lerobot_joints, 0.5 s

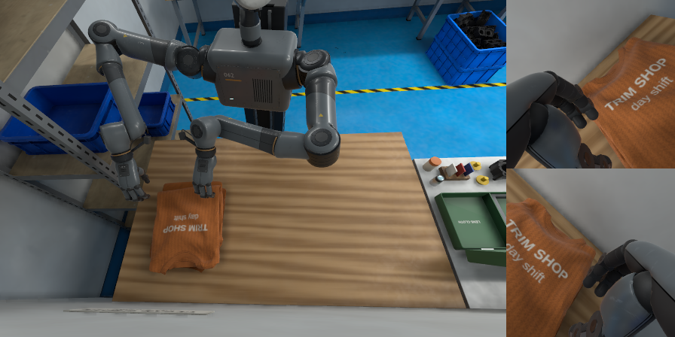R joints 50 110 -65 132 76 -34 31, 509 -327 213, -1 0 -100, 95 32 -1, 45, tips 17 16 124, 26 78 125, 6 78 125, -15 78 121. L joints 85 30 -83 121 49 -94 112, 456 -104 215, 0 -1 -100, -100 -4 0, 45, tips 17 -16 123, 26 -77 125, 6 -77 125, -15 -78 121. Torso joints 642. Base. Camera 746 192 957, -45 -17 -87, -21 97 -8
{"right_j1.pos": 49.9, "right_j2.pos": 109.7, "right_j3.pos": -64.6, "right_j4.pos": 132.0, "right_j5.pos": 75.7, "right_j6.pos": -33.5, "right_j7.pos": 31.3, "right_grip.pos": 47, "right_thumb_x.pos": 17.2, "right_thumb_y.pos": 15.7, "right_thumb_z.pos": 123.9, "right_index_x.pos": 26.4, "right_index_y.pos": 77.8, "right_index_z.pos": 124.6, "right_middle_x.pos": 5.6, "right_middle_y.pos": 77.5, "right_middle_z.pos": 124.8, "right_ring_x.pos": -15.4, "right_ring_y.pos": 78.2, "right_ring_z.pos": 121.0, "left_j1.pos": 85.0, "left_j2.pos": 30.4, "left_j3.pos": -83.4, "left_j4.pos": 121.0, "left_j5.pos": 48.9, "left_j6.pos": -94.0, "left_j7.pos": 111.9, "left_grip.pos": 47, "left_thumb_x.pos": 16.6, "left_thumb_y.pos": -15.9, "left_thumb_z.pos": 123.4, "left_index_x.pos": 26.3, "left_index_y.pos": -77.0, "left_index_z.pos": 124.7, "left_middle_x.pos": 5.6, "left_middle_y.pos": -77.4, "left_middle_z.pos": 124.7, "left_ring_x.pos": -15.4, "left_ring_y.pos": -78.1, "left_ring_z.pos": 120.9, "t1.pos": 641.8, "forward.pos": 0.0, "left.pos": 0.0, "turn_left.pos": 0.0}

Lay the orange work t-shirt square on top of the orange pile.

{"right_j1.pos": 46.1, "right_j2.pos": 121.6, "right_j3.pos": -68.1, "right_j4.pos": 140.3, "right_j5.pos": 75.0, "right_j6.pos": -24.3, "right_j7.pos": 30.1, "right_grip.pos": 48, "right_thumb_x.pos": 17.3, "right_thumb_y.pos": 15.5, "right_thumb_z.pos": 123.9, "right_index_x.pos": 26.2, "right_index_y.pos": 77.6, "right_index_z.pos": 124.7, "right_middle_x.pos": 5.6, "right_middle_y.pos": 77.6, "right_middle_z.pos": 124.8, "right_ring_x.pos": -15.3, "right_ring_y.pos": 78.4, "right_ring_z.pos": 121.0, "left_j1.pos": 84.5, "left_j2.pos": 25.6, "left_j3.pos": -84.9, "left_j4.pos": 126.2, "left_j5.pos": 48.5, "left_j6.pos": -100.0, "left_j7.pos": 119.9, "left_grip.pos": 47, "left_thumb_x.pos": 16.7, "left_thumb_y.pos": -15.7, "left_thumb_z.pos": 123.4, "left_index_x.pos": 26.2, "left_index_y.pos": -76.7, "left_index_z.pos": 124.7, "left_middle_x.pos": 5.6, "left_middle_y.pos": -76.7, "left_middle_z.pos": 124.6, "left_ring_x.pos": -15.3, "left_ring_y.pos": -77.9, "left_ring_z.pos": 120.9, "t1.pos": 642.7, "forward.pos": 0.1, "left.pos": 0.0, "turn_left.pos": 0.0}
